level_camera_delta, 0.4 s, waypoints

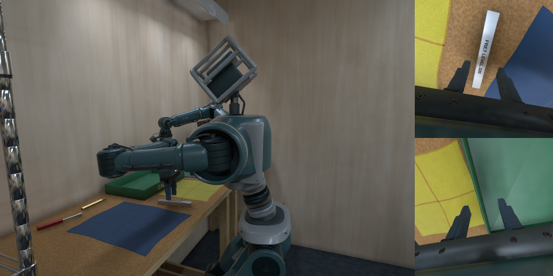R -219 312 1259, -1 100 -5, -91 1 41, 50. L -159 386 1006, 0 100 0, -25 0 -97, 48. Base. Camera 434, 0 14 99, 100 2 0

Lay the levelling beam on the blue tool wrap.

R500503502501504500500 L501504499500500500500
